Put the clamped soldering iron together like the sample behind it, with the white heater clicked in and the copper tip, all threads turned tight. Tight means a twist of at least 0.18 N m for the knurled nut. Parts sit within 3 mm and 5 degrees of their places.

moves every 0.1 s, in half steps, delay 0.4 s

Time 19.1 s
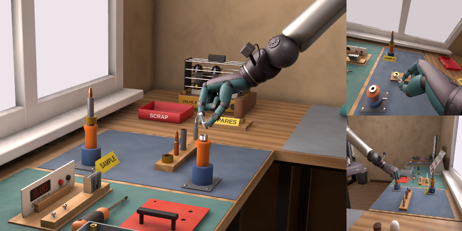C515 R525587578464589472423489563000t515536624i516557625m507545563r490543556l478541551e628483577

R506490469460514532500t501506499r500499501e582644569
R506492467460514530500
R503492463461512527500
R502492459467510525500
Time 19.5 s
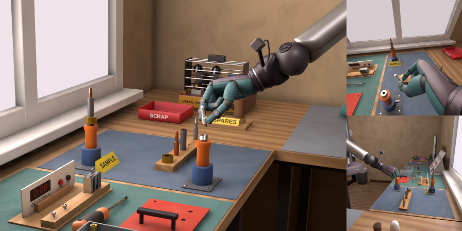C515 R525585573448574457430492571001t515535624i516557625m507545564r490543557l478541552e641497589

R500496454476508517500
R501506447
R500510454
R500510468498500502500
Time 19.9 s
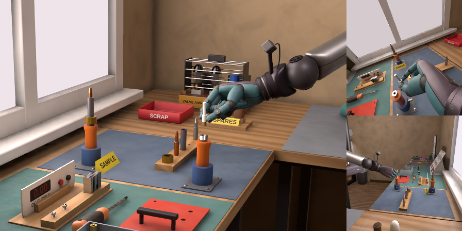C515 R525583568434554448437498577001t516535624i516557625m507545564r490542558l478541552e653519599

hold
hold
hold
hold
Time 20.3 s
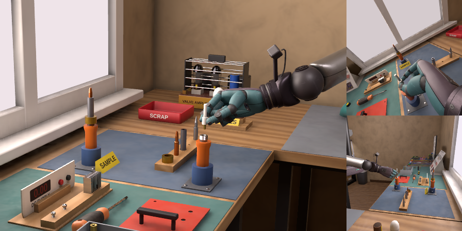C515 R525583560430546446439500579001t516535624i516557625m507545564r490542558l478541552e655532602

hold
hold
R500498498
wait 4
R500502498
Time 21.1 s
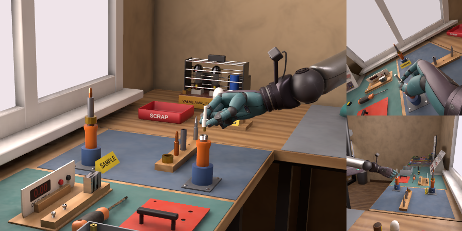C515 R525584559429545445439500579001t516535624i516557625m507545564r490542558l478541552e654534602

R500506498498500500500
R500510498
R500512498
R502514498
R502514498
R502514498
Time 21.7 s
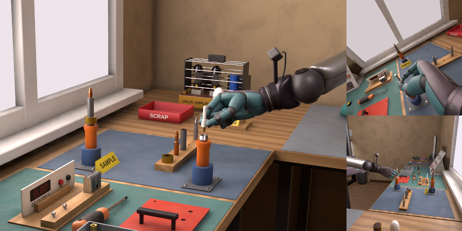C515 R525584559429545445439500579001t516535624i516557625m507545564r490542558l478541552e654534602

R502514500
R502514500t500506498m500499501
R500494498
Rt500506498
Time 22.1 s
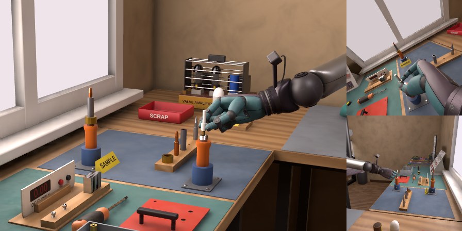C515 R524586559429545445439501579001t516535624i516557625m507545564r490542558l478541552e654537603

hold
hold
hold
hold
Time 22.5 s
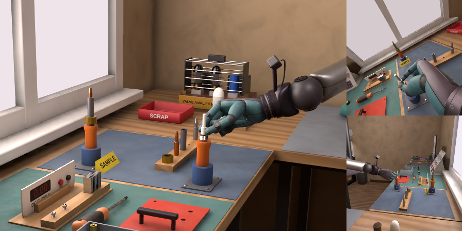C515 R525588559429545445439501579000t516535624i516558625m507544565r490542558l478541552e654539603

R502496500
R502494500
hold
hold
hold
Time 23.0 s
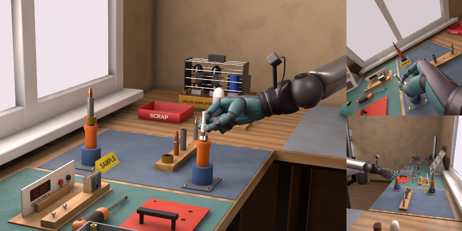C515 R524586559429545445439501579000t515535624i516558625m507544565r490542558l478541552e653537603

hold
hold
hold
R502502498
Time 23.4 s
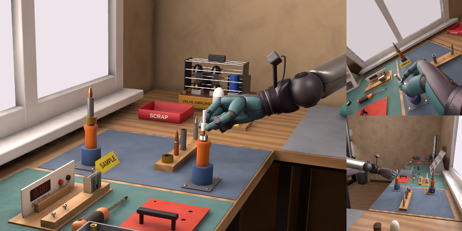C515 R524586559429545445439501579000t515535624i516558625m507544565r490542558l478541552e654536603

R502508498
R502512498
R502514498
hold
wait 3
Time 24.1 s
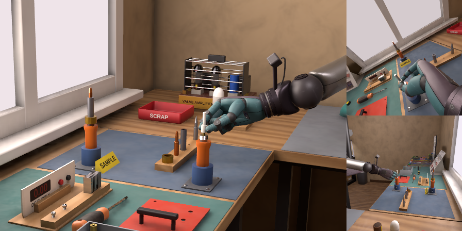C515 R525587559429545445439501579000t515535624i516558625m507544565r490542558l478541552e654538603

Rt500505499i500496499l500500501
Rt500498501i500506502m500499504
Rt499481503i501517503m499501526r500500502
Rt499462501i503532502m497528553r500498503l501499502
Rt500458499i505535500m497555554r500499506l500499503
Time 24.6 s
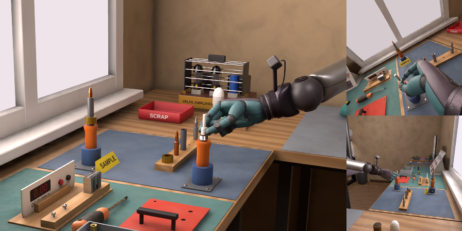C515 R525588559429545445439501579000t515536624i516558625m507544565r490542558l478541552e654539603

Rt501470496i505524498m500556533r500499505l501498505
Rt501484497i505517497m502536509r500500504l500499504
Ri503510497m503517500l501499503
Ri502507498m501509500r500500502l500500502
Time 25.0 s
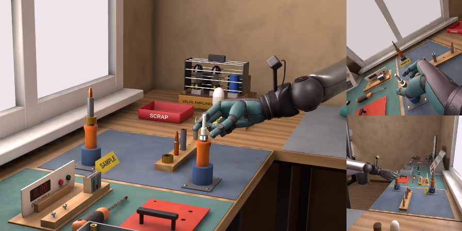C515 R525588559429545445439501579040t514511627i517581628m505552606r490541560l479541554e654539603

hold
R500498500504496499500t500511501i501487501m500489500
R500496500516488496500t500516501i500484501m500489499
R498494500525478494500m500489500
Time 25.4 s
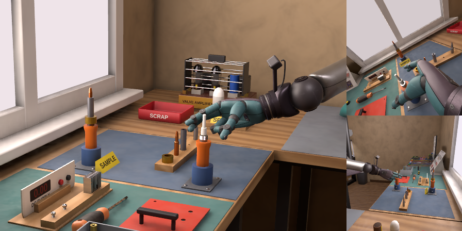C515 R525588559429545445439501579096t515489623i523604625m506603626r490540565l479539559e654539603

R498494498531474492500t499511500i500489500m500488500
R496494499535470491500t499513500i500488500m500488500
R497494496535470491500t500514500i500488500m500488500
R496494499535470491500t500512500i500489500m500488500
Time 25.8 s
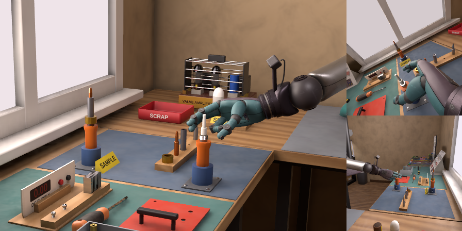C515 R525588559432547444436498577078t516500625i524591626m506595625r490540566l479539560e653538603

R497494496535470491500t500510500i500488500m500488500
R497494496535472491500t500509500i500488500m500488500
R497494496535470491500t500509500i500494500m500488500
R497494496535470491500t500505500i500495500m500495500
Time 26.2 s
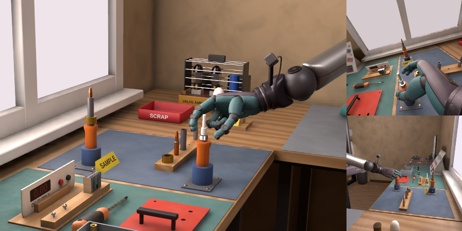C515 R524588559443561445425488565050t515515624i524578625m506582625r490540566l479539560e649525601

R497494496535470491500t500503500m500495500
R497494494535470491500m500498500
R497494494535470491500t501506499i500497499m500495499r500500499l500500499
R497494494535472491500t500502499i500498499m500499499r499500500l501500500
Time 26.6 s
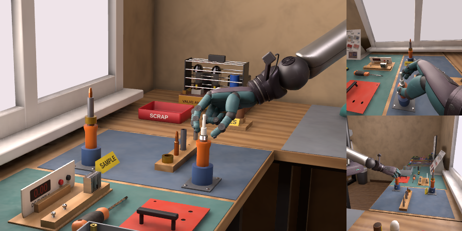C515 R524588559455574449414481548026t515526625i524567626m506567626r490540566l479539560e644513598

R497494494535472491500t500502500i500499500r499500500
R497494494535470493500i500501500m500501500r500500501l500500501
R497494494535470493500
R497496494535470491500i500501500
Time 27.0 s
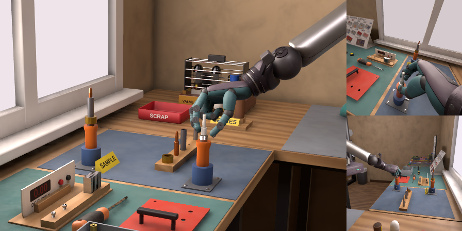C515 R524587558467585458407478529018t515530624i524563625m506563625r490540566l478539559e639503593

R497496494535470491500
R497496494535470491500
R499496494535470491500
R499496494535472491500
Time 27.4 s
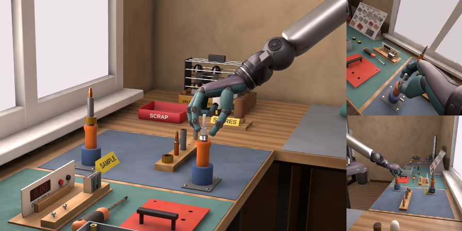C515 R524587558476593471403478510019t515530624i524563625m506564625r490540566l478539560e633495588

R499496494535472491500
R499496494529476494500
R501496496520482495500
hold
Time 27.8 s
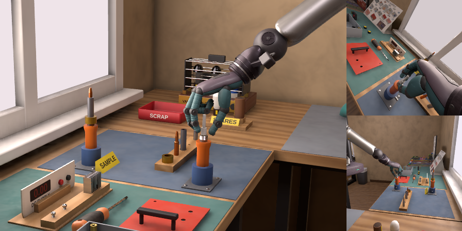C515 R523587558485598486402483490019t515530624i524564625m506564625r490540567l478539560e628488582

hold
hold
hold
R502500500t500501500
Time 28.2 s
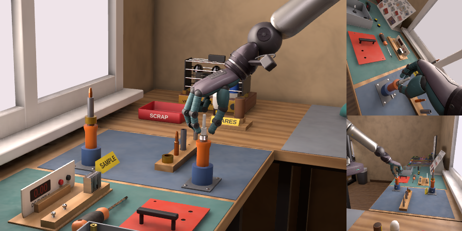C515 R523587558489599499404489475019t515530624i524564625m506564625r490540567l478539560e623483576

R500502500t500506499i500498500m500498500r500500498l501500499
Rt500505500i500496500m500496500r500500499l501500500
Rt500504500i500496500
Rt500503500i500496500m500496500r500500501
Rt500504500i500496500m500496500
Rt500499500i500496500m500496500
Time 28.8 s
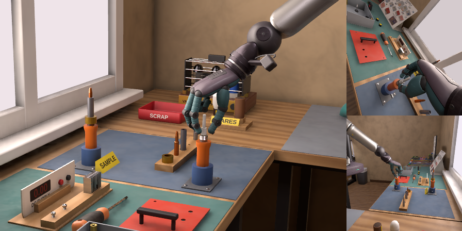C515 R523587558490599500404490474015t515533624i524563625m506563625r490540566l479539560e623483576

R502498498i500495500m500496500
Ri500495500m500496500
Ri500501500m500495500
Rt500504499i499499499m500499499
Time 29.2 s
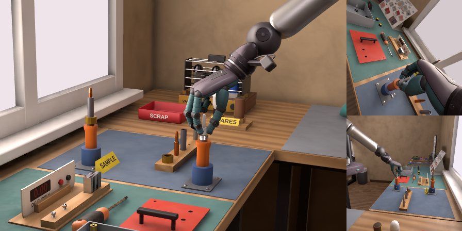C515 R523587558490599500404490474007t515536625i524558625m506558625r490540566l479539560e623483576

Rt501511497i499496498m500497498r500500498l500500498
Rt501514496i499493498m500496497r500500497l500500497
Rt501512496
Rm499495497r500500497l501500497
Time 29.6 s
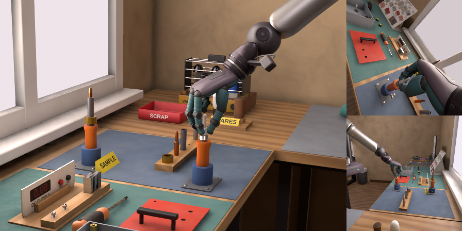C515 R523587558490599500404490474007t515533625i524556626m506554626r490540566l479539560e623483576

Ri498494498r500500497
Rl501501498
Rm500495498r500500497l500500498
hold
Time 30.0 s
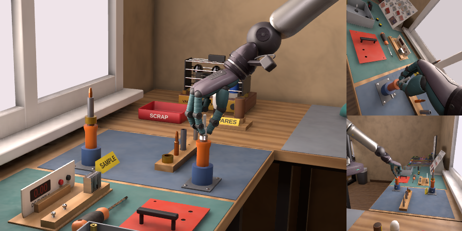C515 R523587558490599500404490474004t515536624i524555625m506555625r490540564l479539557e623483576

Rr500500497l500500498
R502500500t502516494i498491496m500492496l500501498
R502502500t502520493i498489496m500491496r500501498
R502506500m500491495l500501499
R502512500r500501499l500501499
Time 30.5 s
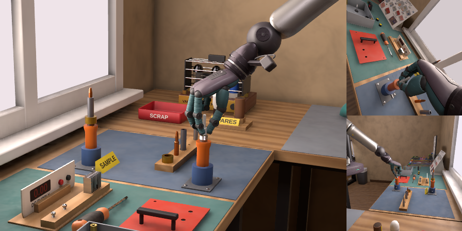C515 R523587558490599500404490474003t515536624i524555625m506555625r490540560l479539554e623483576

R502516500t502521492i497489496m499490495r499501499l500501499
R504522499t503524489i496488494m498489494l500501499
R504524497t503527488i496487494m498487494r499501499
R504524499t504529487i496486494r500501499
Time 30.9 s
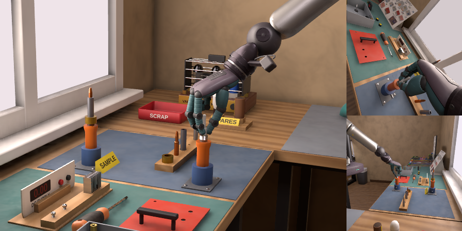C515 R523587558489599500404490474002t515537624i524554625m507554625r490541558l479541552e623483576

R502518500t504528487i497486494m500488494r500502499
R502510500
R500502500
R500498500
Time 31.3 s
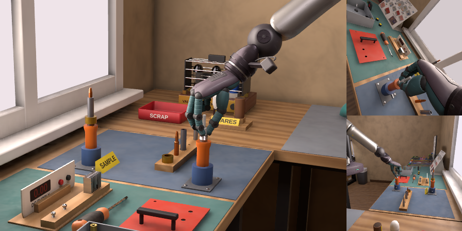C515 R523588558489599500404489474000t514538623i523554625m505553624r490542556l478542551e622484576

R500496500
hold
hold
hold
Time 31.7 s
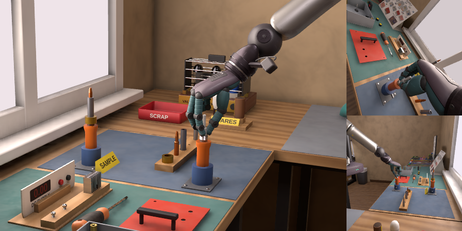C515 R523588558489599500404490474000t515539623i524555625m505553624r490543556l478542551e622484576

R500500500t505534482i496481491m500485491
R500504500t506535480m500484490
R500512498t506537480i496479490m500483490
R502520498
R502528498t503536480i496477489
